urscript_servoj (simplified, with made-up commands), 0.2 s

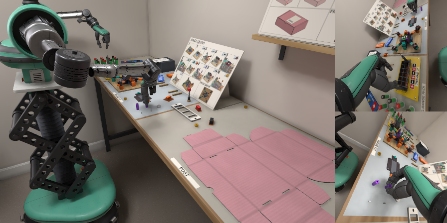R joints 35 76 -47 104 108 -58 -64, 408 -287 33, 1 0 -100, 24 97 0, 4, tips 16 37 124, 23 57 125, 6 55 125, -10 40 61, -21 40 56. L joints 101 101 -94 118 112 -62 -39, 382 354 185, 0 0 -100, -63 77 0, 21, tips 15 -22 125, 15 -72 126, 6 -43 74, -10 -40 66, -22 -39 60. Torso joints 298. Base. Camera 41 -1194 494, 42 78 -47, 88 -47 -1
right: servoj([0.6083, 1.3324, -0.8185, 1.8232, 1.8855, -1.0082, -1.1243])
right: rq_move(244)
right: set_thumb([0.016, 0.037, 0.124])
right: set_index([0.023, 0.057, 0.125])
right: set_middle([0.006, 0.055, 0.125])
right: set_ring([-0.010, 0.040, 0.061])
right: set_little([-0.021, 0.040, 0.056])
left: servoj([1.7551, 1.7594, -1.6407, 2.0581, 1.9594, -1.0854, -0.6737])
left: rq_move(199)
left: set_thumb([0.015, -0.022, 0.125])
left: set_index([0.015, -0.072, 0.126])
left: set_middle([0.006, -0.043, 0.074])
left: set_ring([-0.010, -0.040, 0.066])
left: set_little([-0.022, -0.039, 0.060])
set_torso([0.298])
set_base([0.000, 0.000, 0.0000])

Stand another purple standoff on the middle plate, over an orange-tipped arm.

right: servoj([0.6088, 1.3331, -0.8183, 1.8239, 1.8856, -1.0097, -1.1232])
right: rq_move(255)
right: set_thumb([0.016, 0.042, 0.123])
right: set_index([0.023, 0.054, 0.125])
right: set_middle([0.006, 0.051, 0.123])
right: set_ring([-0.010, 0.041, 0.059])
right: set_little([-0.021, 0.040, 0.054])
left: servoj([1.7552, 1.7602, -1.6404, 2.0591, 1.9593, -1.0856, -0.6734])
left: rq_move(198)
left: set_thumb([0.015, -0.021, 0.125])
left: set_index([0.015, -0.072, 0.125])
left: set_middle([0.006, -0.044, 0.074])
left: set_little([-0.021, -0.039, 0.060])
set_base([0.000, 0.000, -0.0002])
